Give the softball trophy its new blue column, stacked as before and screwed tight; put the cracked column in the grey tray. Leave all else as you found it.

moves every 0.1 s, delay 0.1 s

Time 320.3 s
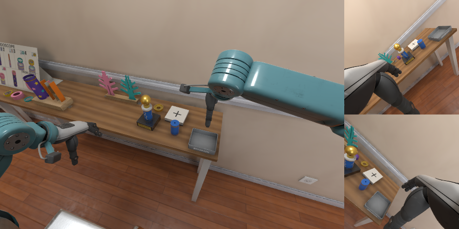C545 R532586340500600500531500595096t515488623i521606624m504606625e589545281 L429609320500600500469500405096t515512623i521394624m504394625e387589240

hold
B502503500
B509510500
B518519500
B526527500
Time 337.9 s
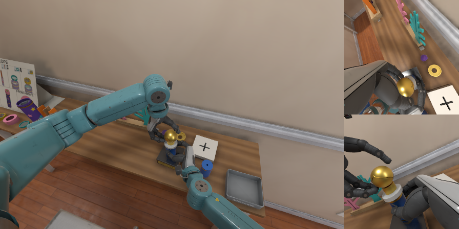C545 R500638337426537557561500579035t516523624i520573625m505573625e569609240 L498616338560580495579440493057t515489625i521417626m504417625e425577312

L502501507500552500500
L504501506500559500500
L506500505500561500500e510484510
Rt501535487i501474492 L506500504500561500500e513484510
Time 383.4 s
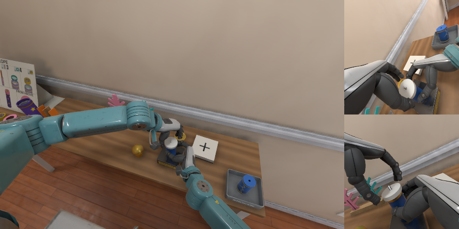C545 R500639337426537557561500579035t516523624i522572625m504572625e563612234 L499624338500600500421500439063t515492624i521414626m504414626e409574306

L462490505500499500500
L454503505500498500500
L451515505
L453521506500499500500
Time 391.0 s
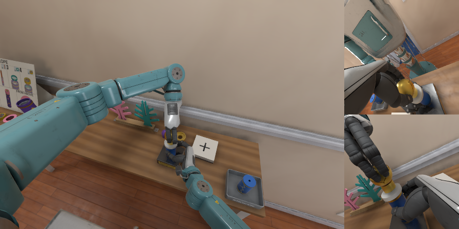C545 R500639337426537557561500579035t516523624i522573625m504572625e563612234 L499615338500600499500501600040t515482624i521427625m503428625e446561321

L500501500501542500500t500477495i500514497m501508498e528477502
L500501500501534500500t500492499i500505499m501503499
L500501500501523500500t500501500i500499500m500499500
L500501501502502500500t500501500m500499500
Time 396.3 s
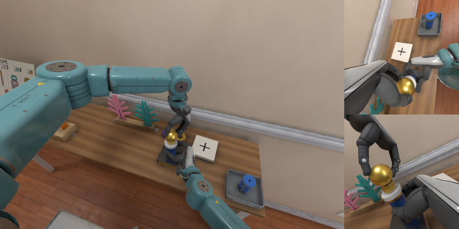C545 R500639337426537557561500579035t515523624i522573625m504572625e563612234 L500615339444580477426440469041t515481624i521425625m504425625e441549323

L500500492499561500500e504498500
L498500492500561500500e500497500
L496500493500560500500e496497500
L495500494500560500500e492498500
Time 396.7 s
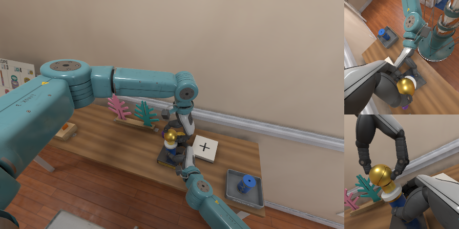C545 R500639337426537557561500579035t516523624i522573625m504572625e563612234 L500616338445580523426440530041t515481624i521425625m504426625e442549324

Rt502535487i498473491 L493500495500560501500e490497500
L492500496500560501500e487496500
L492500498499560501500t502482496e483496499
L491500500499561501500e482495499
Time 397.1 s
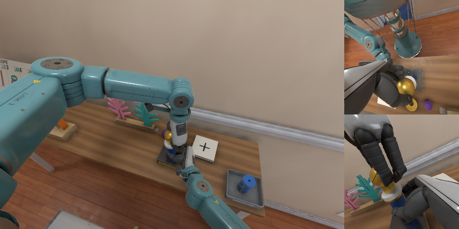C545 R500639337426537557561500579035t515523624i520573625m504572625e563612234 L499616337482580558476440576041t515481624i521425625m504426625e438547324

L491500502500561500500e480494498
L492500504500560500500e479495497
L493500505500560500500e481495497
L495500506500556500500t502489498i499508499m500504499e484495497
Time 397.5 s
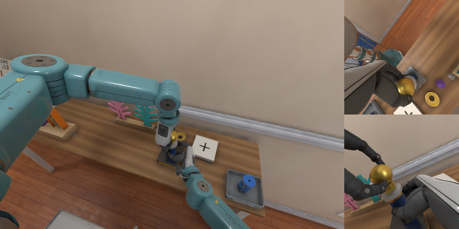C545 R500639337426537557561499579035t515523624i520573625m504572625e563612234 L499616337534580550544440567041t515482624i521425625m504426625e430546323

L496500506501545500500t500498500i500501500m500501500e489496498
L498500504501526500500t499501500i500499500m500499500
L500500501500499500500t500501500i500499500m500498500
L502500499500474500500t500501500i500498500m500498500
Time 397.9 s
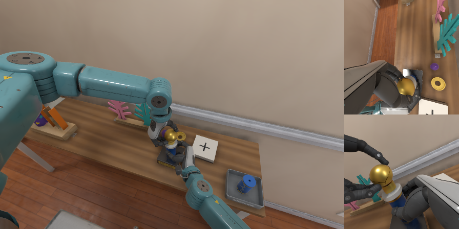C545 R500639337426537557561499579035t515523624i520573625m504572625e563612234 L498616338554580527571440536044t515484624i521424625m504425626e425544322

L504500497500454500500t500502500i500498500m500497500
L505500495500444500500t501506500i500494500m501494500
L507500496500440500500t501505500i500494500e520503503
L507500498500439500500m500497500e522502503
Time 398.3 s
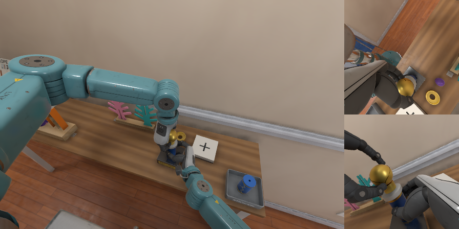C545 R500639337426537557561499579035t515523624i520573625m504572625e563612234 L499615337526580555533439572053t515487624i521419626m504419626e429546323

L507501499500439500500t500501500i500499500e520503502
L507501500499439500500i500501500e517506501
L507500503499439500500e516505501
L506500504500440500500e514503501
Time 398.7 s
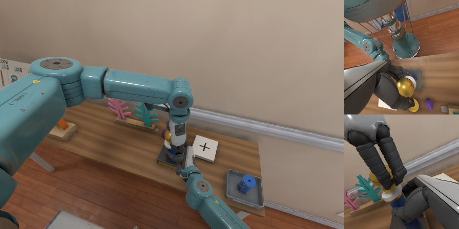C545 R500639337426537557561499579035t515523624i520573625m504572625e563612234 L500616337473580554465440572057t515489624i521417626m504418626e438548324

L505500505500440500500
L503500506500440500500
L501501507500439500500
L501500508501439500500e497501499
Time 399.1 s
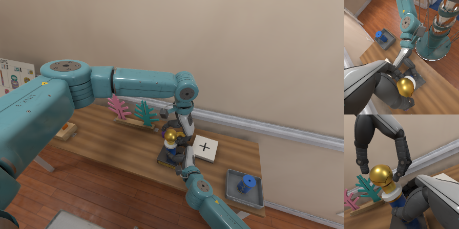C545 R500639337426537557561499579035t515523624i520573625m504572625e563612234 L500616338441580513422440519057t515489624i521417626m504418626e442549324

L500500507501440500500e495499500
L498500507500440500500e491500500
L496500506500440500500e486501499
L495500505500440500500e483501498
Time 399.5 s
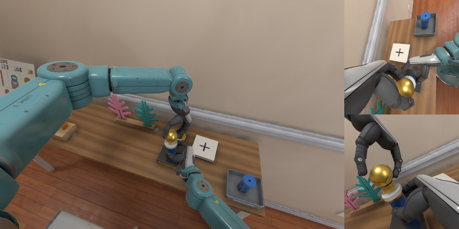C545 R500639337426537557561499579035t515523624i520573625m504572625e563612234 L500615339452580463437439451057t515489624i521417626m504418626e440549324

L494500504500440500500e481501498
L493501503500439500500e478503497
L493501501501439500500e478502497
L493500500500439500500e479501496
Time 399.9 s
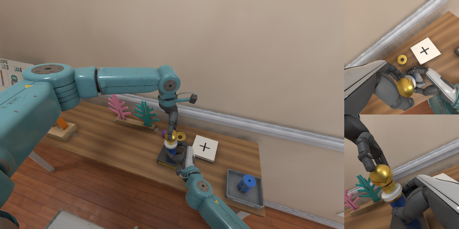C545 R500639337426537557561499579035t515523624i520573625m504572625e563612234 L499616339498580440498440420057t515489624i521417626m504418626e433550323

L494499499500440500500
L494500497500440500500
L495501495500439500500
L496500495500443500500t500495500i500504500m500505500e492503497
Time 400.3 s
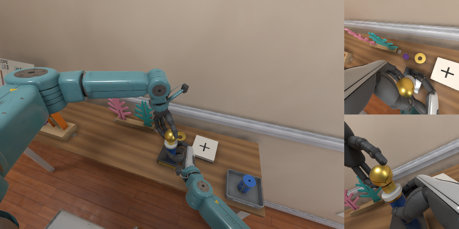C545 R500639337426537557561499579035t515523624i520573625m504572625e563612234 L498616339546580461560440447057t515489624i521417626m504418626e424552321

L498500496499455500500i500505500e497501499
L499501498499470500500t500495500i500505500m500505500
L500501499499485501500t500496500i500505500m500506500
Lt500496500i499500500
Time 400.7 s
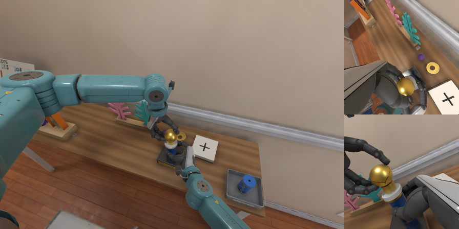C545 R500639337426537557561499579035t515523624i520573625m504572625e563612234 L498616339560580492579440489047t515485624i522422626m504423626e421553320

L501500500500500500500t500496500
Li500503499m500502499
L500500500500501500500t501483497i500514498m500507498
L500500501500510500500t502470491i500523495m501512496
L501500503500522500500t503465489i499525494m501514496
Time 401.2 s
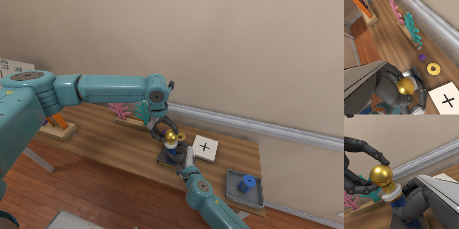C545 R500639337426537557561499579035t515523624i520573625m504572625e563612234 L498616339559580491579440488041t516481624i521423625m504426625e422553320

L502500505500538500500t502468490m501514496
Rt501535487 L504500506500552500500t501472492i498521495m500513496
L505500505500559500500t500477494i499517496m500510497e512494504
L506500504500561499500t500485497i499512498m500507498e515493505
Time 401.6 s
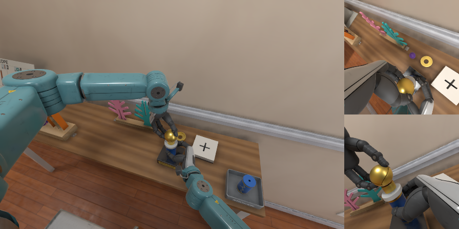C545 R500639337426537557561499579035t515523624i520573625m504572625e563612234 L498616339548580464564440452040t516480624i522424625m504426625e424552320

L507500502500561499500t499490498i499509499m501506499
L507500501500561500500t499490498i499508499m501505499
L507499499500561500500t499491498
L507499497500561500500t499489499e520497503
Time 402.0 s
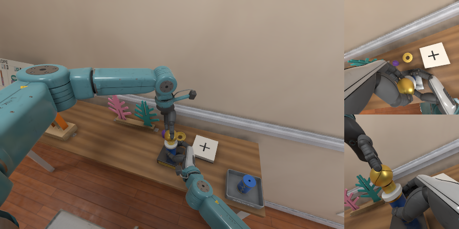C545 R500639337426537557561500579035t515523624i520573625m504572625e563612234 L499616339502580440503440420041t516481624i521424625m504426626e431551322

L506500496500561500500t499485497i499512498m500507498e519496502
L505500495500561500500t500483497i499513498m500508498e515497501
L503500494500561500500e513498501
L502500493499561500500t499485497i500512498e508498500
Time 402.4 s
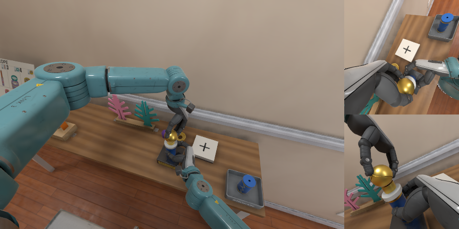C545 R500639337426537557561500579035t515523624i520573625m504572625e563612234 L500616339451580466435440454041t516481624i521424625m503426626e441550324

L501500493499561500500t499489498i500510499m501506499e506498500
L499500494500560500500t499490498i500509499e502498500
L497500494500560500500i499508499e497499500
L496500495500560500500e493498500
